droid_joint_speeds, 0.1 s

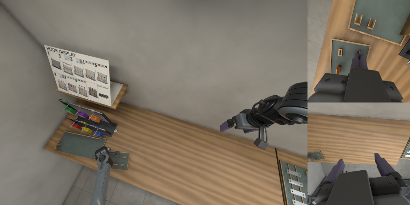R joints -34 127 24 125 -60 16 148, 391 -348 546, 0 0 -100, 0 -100 0, 94. L joints -11 -7 21 72 20 -54 50, 266 376 43, 0 17 -99, 100 -2 -1, 5. Torso joints 752. Head 4 62. Camera 224 4 1066, 47 3 -88, 7 -100 0

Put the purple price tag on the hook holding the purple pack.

[0.00, 0.00, 0.00, 0.00, 0.00, 0.00, 0.00, 0.00, 0.00, 0.00, 0.00, 0.00, 0.00, 0.00, 0.00, 1.00, 0.000, 0.00, 0.00]
